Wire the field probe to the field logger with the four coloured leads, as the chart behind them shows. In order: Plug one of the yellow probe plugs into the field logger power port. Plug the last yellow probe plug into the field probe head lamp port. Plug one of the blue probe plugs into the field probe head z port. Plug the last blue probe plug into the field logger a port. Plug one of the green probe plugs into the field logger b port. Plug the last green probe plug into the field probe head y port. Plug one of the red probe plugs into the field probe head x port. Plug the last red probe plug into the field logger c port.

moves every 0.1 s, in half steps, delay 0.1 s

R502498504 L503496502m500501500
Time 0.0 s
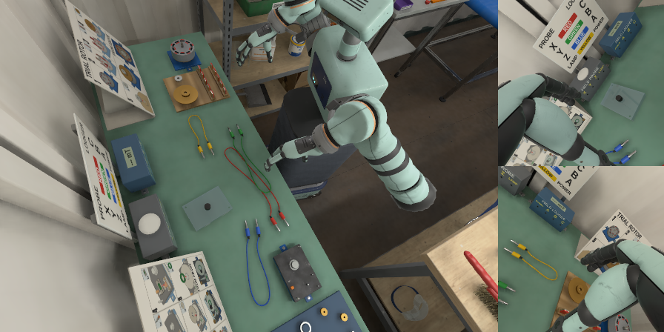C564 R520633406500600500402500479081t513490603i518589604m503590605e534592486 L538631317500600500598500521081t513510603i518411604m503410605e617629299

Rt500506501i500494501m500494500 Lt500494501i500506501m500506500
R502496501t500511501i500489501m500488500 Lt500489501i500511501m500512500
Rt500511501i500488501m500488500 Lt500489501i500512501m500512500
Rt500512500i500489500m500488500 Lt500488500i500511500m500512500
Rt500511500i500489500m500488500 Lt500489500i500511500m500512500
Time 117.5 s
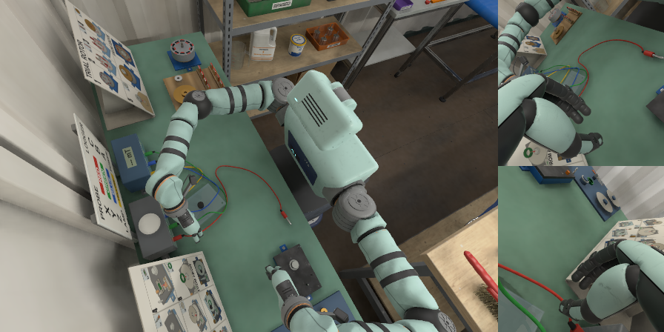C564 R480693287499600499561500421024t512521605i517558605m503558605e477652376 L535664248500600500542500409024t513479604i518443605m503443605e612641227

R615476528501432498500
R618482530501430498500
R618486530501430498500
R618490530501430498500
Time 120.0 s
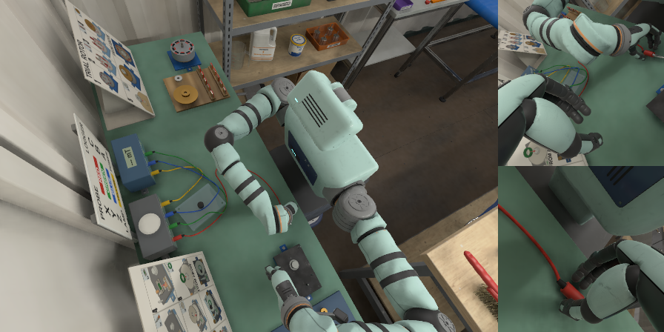C564 R555711305500600500584499555024t512521605i517558605m503558605e495657347 L535664248500600500542500409024t513479604i518443605m503443605e612641227

Rm500496500
Ri500496500m500496500
R503502503t500507499i500496500m500496500
Rt500508499i500496500m500496500
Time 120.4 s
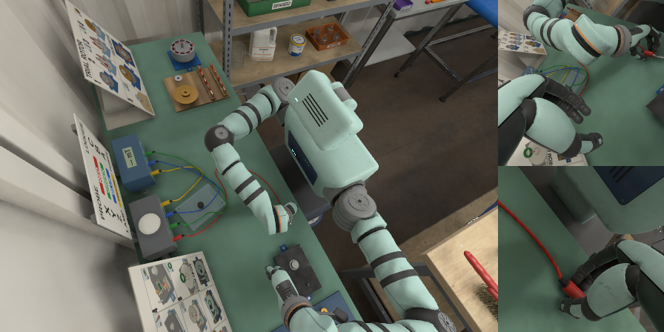C564 R554711305500600500584500555019t512523605i517554605m503554605e495657347 L535664248500600500542499409024t513479604i518443605m503443605e612641227

Ri500496500m500495500
Ri500496500m500495500
Rt500501499i501500500m500497500
Rt501508498i500497499m500499499
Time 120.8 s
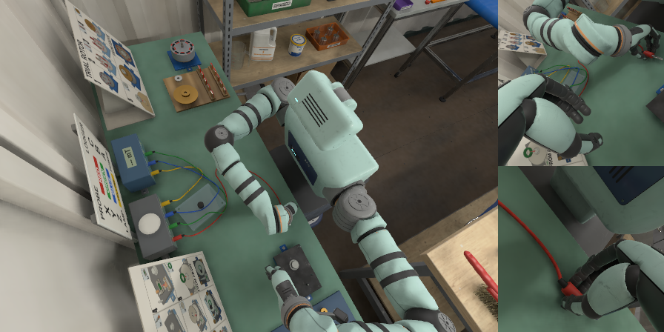C564 R555711305500600500584500555011t512525605i517550605m503549605e495657347 L535664248500600500542500409024t513479604i518443605m503443605e612641227

Rt502515495i500494497m500498498
Rt502520494i499491497m500497498
R500498504t502518494i499491497m501496498
R496482509
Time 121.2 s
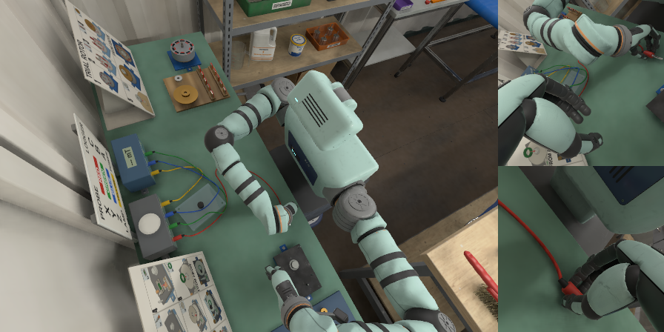C564 R555711305500600500584500555009t513527604i518549605m503549605e495657347 L535664248500600500542500409024t513479604i518443605m503443605e612641227

R489464515i500490496m501495498
R469452530500508500500t501515495
R446450546499518502500
R426456561498532504500
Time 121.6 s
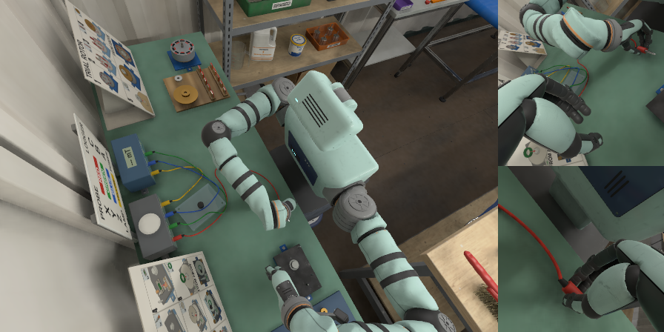C564 R551705308500600500585500553009t513528604i518549605m504550605e491654352 L535664248500600500542500409024t513479604i518443605m503443605e612641227

R413464570498546504500e430496620
R406474576501552503500e438500635
R404480575501550503500e455496638
R404486575502550505500
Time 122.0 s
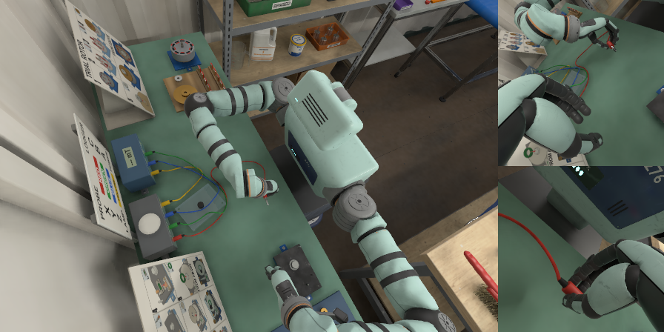C564 R532698321497600498597503524009t512528604i518549605m504550605e477651377 L535664248500600500542500409024t513479604i518443605m503443605e612641227

R402490574502552505500
R400492573502552505500
R400496573503552503500
R399498570505552504500
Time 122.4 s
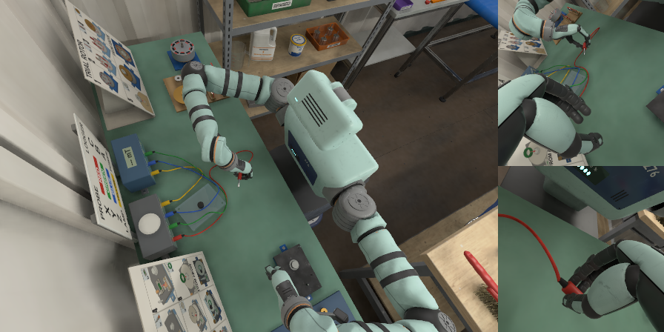C564 R513696335494600499599506490009t512528604i518549605m504550605e473650408 L535664248500600500542500409024t513479604i518443605m503443605e612641227

R398500568505550504500t503516494m500494497
R397502567504550506500
R397504567504552506500
R396506564505552504500
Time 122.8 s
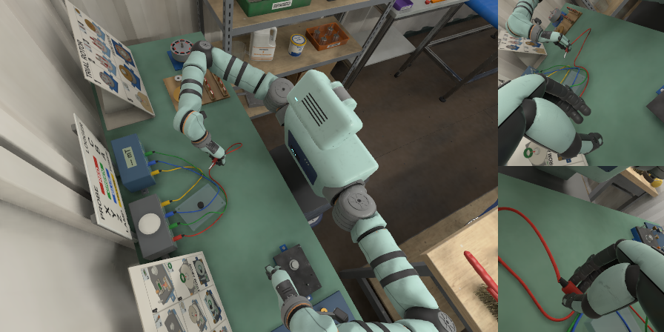C564 R488696351492600504586509449009t513528604i518549605m504549605e478649431 L535664248500600500542500409024t513479604i518443605m503443605e612641227

R393508561505552504500
R391510556505552504500
R391512551505550504500
R398514546505538504500
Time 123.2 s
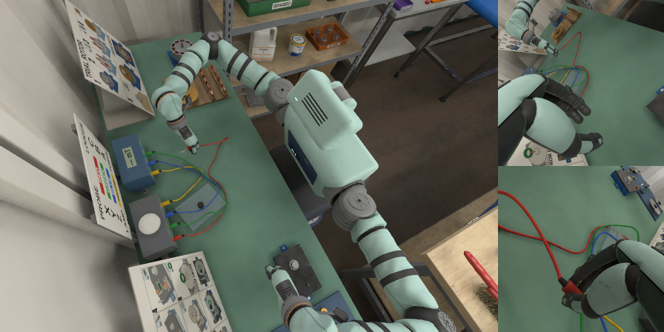C564 R464698364493599510560512421009t513528604i518549605m504549605e484650442 L535664249500600500542500409024t513479604i518443605m503443605e612641227

R405512535503524503500e490502484
R417512522501512503500e479506468
R431512510
R446512502
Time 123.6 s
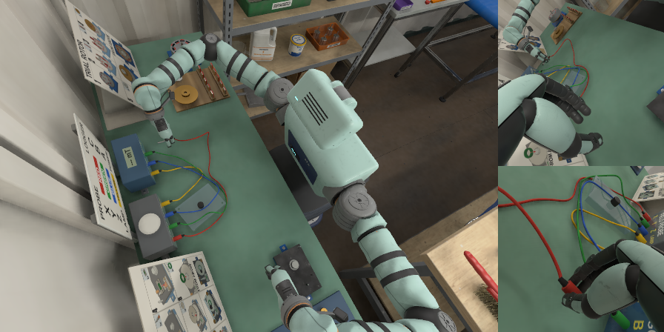C564 R443702372495599513543514411009t513528604i518549605m504549605e482651439 L535664249500600499542499409024t513479604i518443605m503443605e612640227

R462508496
R482502496
R496498498
Rt501515495
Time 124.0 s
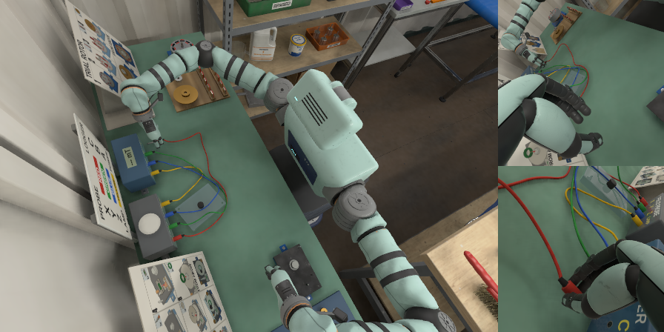C564 R435704371494599513542515411009t513528604i518549605m504549605e479653434 L535664248500600500542499409024t513479604i518443605m503443605e612641227

hold
hold
hold
hold
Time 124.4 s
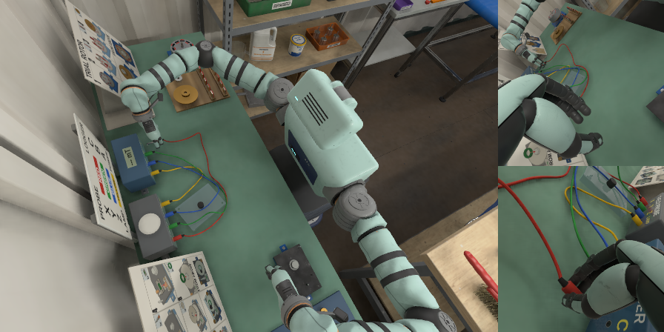C564 R435704371494599513542515411009t513528604i518549605m504549605e479653434 L535664249500600500542499409024t513479604i518443605m503443605e612641227

R503496499
hold
hold
hold
R496494498502496501500
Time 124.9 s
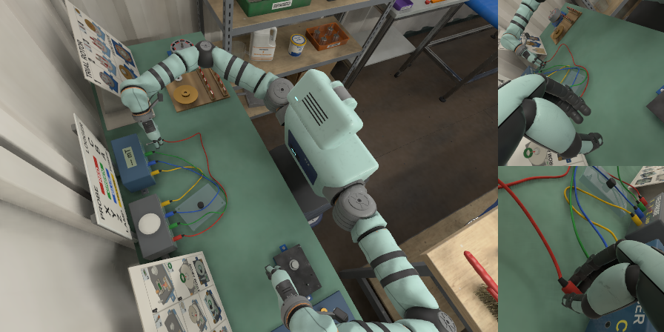C564 R435704371494599513542515411009t513528604i518549605m504549605e479653434 L535664248500600500542499409024t513479604i518443605m503443605e612641227

R489492495502492501500
R487494494
R487496494
R486496496
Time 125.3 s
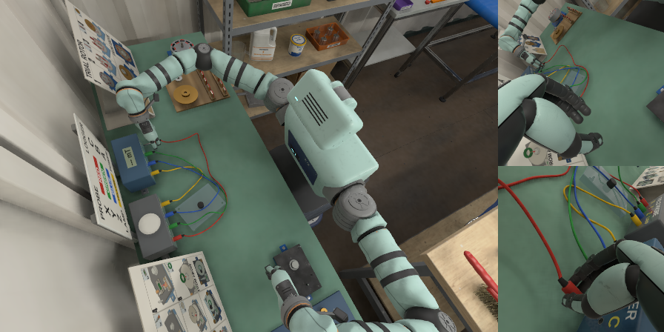C564 R432703370493599514545516412009t513528604i518549605m504549605e477653430 L535664248500600500542499409024t513479604i518443605m503443605e612641227

R486496496
R486496496
R486498496
R485498495
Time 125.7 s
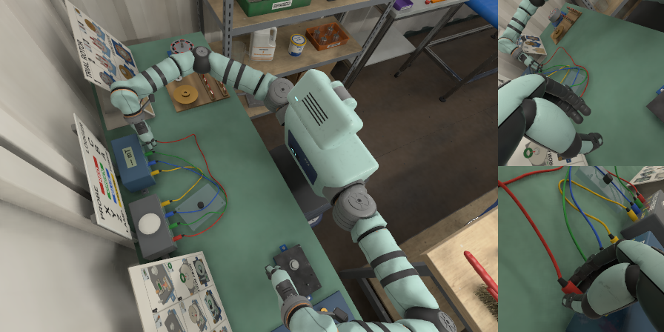C564 R429703369493599514546516412009t513528604i518549605m504549605e476654427 L535664249500600499542499409024t513479604i518443605m503443605e612641227

R483498494
R488498497
R494498499
R497498501
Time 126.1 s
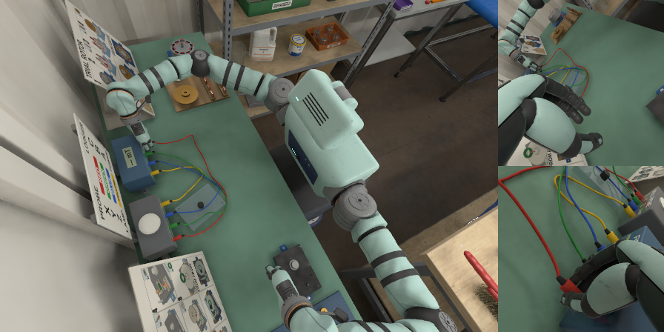C564 R426703367493599514545516412009t515528604i518549605m504550605e475654423 L535664248500600500542499409024t513479604i518443605m503443605e612641227

hold
Rt499511496i499492497m500495498
R501498503t499504499i500497499m500498499
R503498503t500499500i500501500m500501500
R505498504t500499500i500501500m500501500
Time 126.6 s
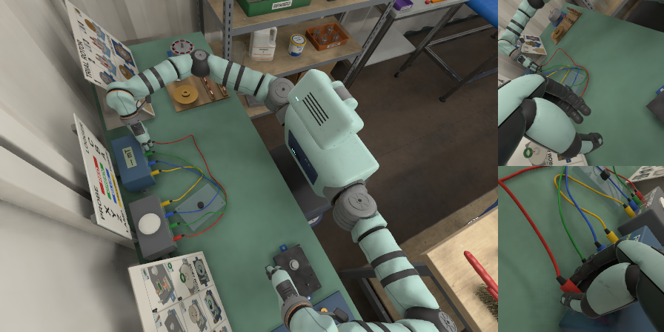C564 R426703367493599514545516412009t515528604i518550605m504550605e475654423 L535664248500600500542499409024t513479604i518443605m503443605e612641227

R506498505500502500500t500498500i500502500m500502500
R514498508500504500500t500498500i500502500m500502500
R524498511500504500500t498503500i499499500m499499500
R524498509500504500500t498510497i499494498m499497499
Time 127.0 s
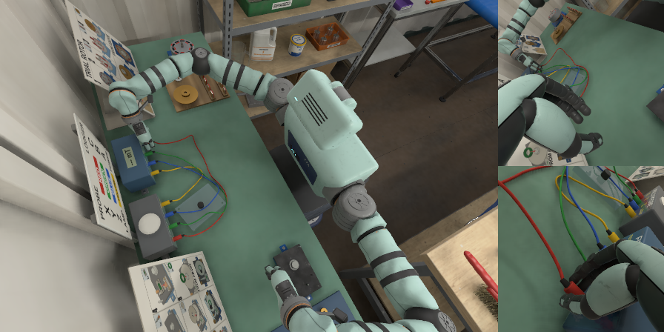C564 R428703368493599514544516412015t515526605i518553605m504553605e475654425 L535664248500600500542499409024t513479604i518443605m503443605e612641227

R519498507500504500500t499516495i499490497m500495498
R512496503t501515495i499491497m500494498
Rt500507498i500496499m500497499
Rt501508497i500495499m500497499
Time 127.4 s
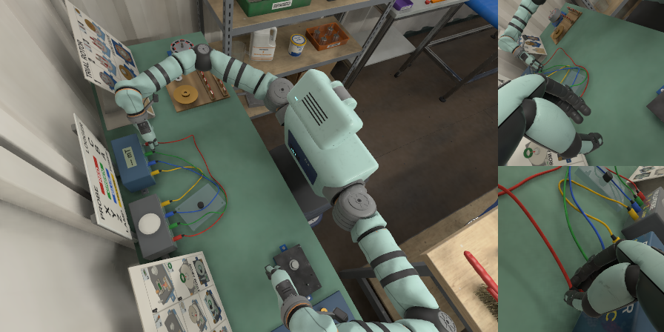C564 R431704369493599515542516411005t513532603i517548604m503551605e477653430 L535664248500600500542499409024t513479604i518443605m503443605e612641227

R502496501i500496499
R498498499t500506498
R493498497t500505498i500498499
R489496495t499504499m500498499
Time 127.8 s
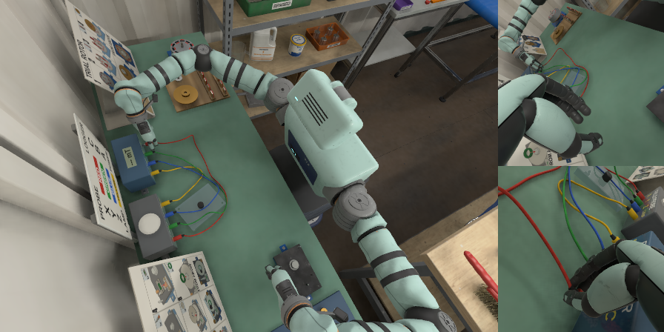C564 R430704369494599515542516411005t514531603i517548604m503551605e477653429 L535664249500600499542499409024t513479604i518443605m503443605e612640227

R485496493t499506498i500497499m500497499
R484498493t498507498i500496499
R484498493t496509497i500495499m500496499
R482498492t495510497i500494498
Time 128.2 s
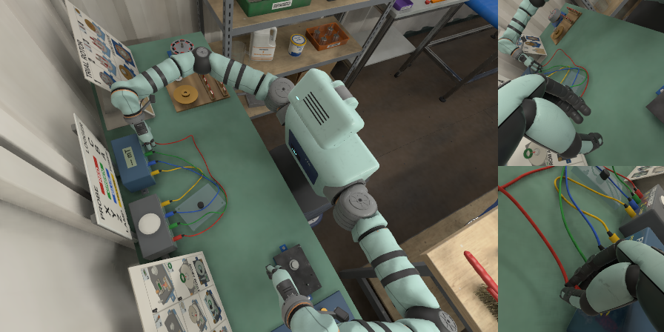C564 R428703368494599515542516411005t519532603i518548605m503551605e476654426 L536664249500600499542499409024t513479604i518443605m503443605e612641227

R482498492t495512496i499493497m500495498
Rt496512495i499493497
Rt496513495
Ri499492497m500494498
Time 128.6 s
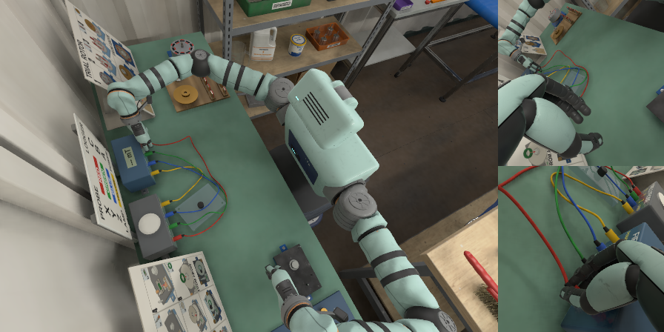C564 R426703367494599515542516411004t519532604i518548604m503550605e475654423 L535664249500600499542499409024t513479604i518443605m503443605e612641227

R495498498
hold
hold
R498498499t495507497i500496498m501497498
R502496501t494497500i500504500m501503499
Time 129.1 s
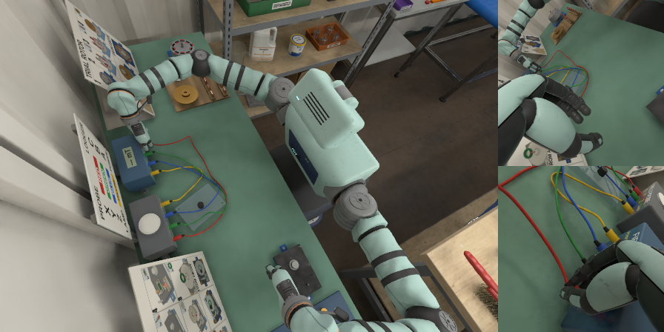C564 R426703367494599515542516411004t519532604i518548604m503550605e475654423 L535664249500600499542499409024t513479604i518443605m503443605e612641227

R502494501t494490501i500509501m500507500
R504490502t494489501i500510501m500507500
R509480504t493490501m500506501
R515470507t497496500i500502500
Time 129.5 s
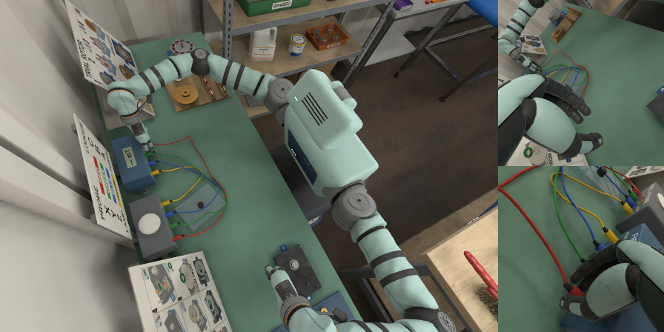C564 R426703367493599515542516411018t515525604i518555605m503555605e475654424 L535664248500600500542499409024t513479604i518443605m503443605e612641227

R526460510498500499500t499494500i500505500m500507500
R541452512496500498500t501490500i500510500m500510500
R555444510493500497500t501485500i500515500m500514500
R568440505491500496500t501483500i500518500m500516500
